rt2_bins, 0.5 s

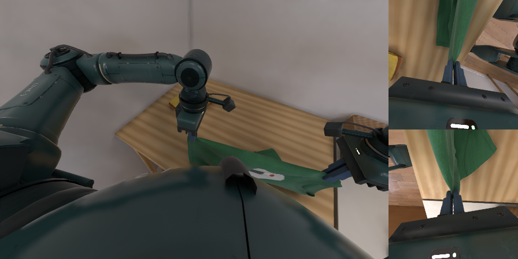R 296 -298 931, -7 1 -100, 99 -9 -7, 4. L 325 79 935, -8 0 -100, -99 8 8, 5. Base. Head 14 53. Camera 102 18 1275, 59 15 -79, 25 -97 0

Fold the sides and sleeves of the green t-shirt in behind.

0 140 127 117 129 137 128 255 140 127 116 127 135 128 239 128 128 128 128 128
